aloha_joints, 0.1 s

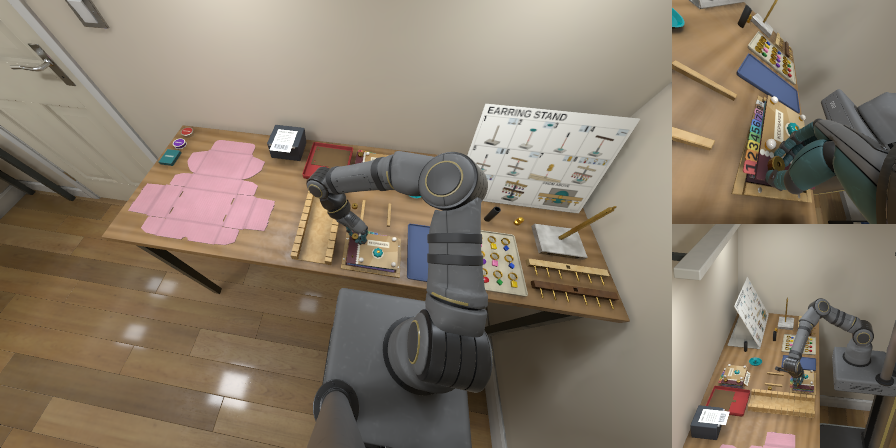R joints 1 58 53 97 -49 91 -171, 357 168 42, 0 0 -100, -45 -89 0, 17, tips 13 24 105, 18 54 106, 3 53 105. Torso joints 552. Base. Head 9 60. Camera 6 170 708, 50 8 -86, 16 -99 0
[0.021, 1.017, 0.917, 1.695, -0.864, 1.593, -2.989, 0.21, 0.013, 0.024, 0.105, 0.018, 0.054, 0.106, 0.003, 0.053, 0.105, 0.552, 0.000, 0.000, 0.000, 0.165, 1.042]

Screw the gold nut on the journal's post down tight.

[0.021, 1.017, 0.917, 1.694, -0.864, 1.593, -2.989, 0.00, 0.014, 0.034, 0.102, 0.018, 0.046, 0.103, 0.003, 0.050, 0.104, 0.552, 0.000, 0.000, 0.000, 0.164, 1.042]
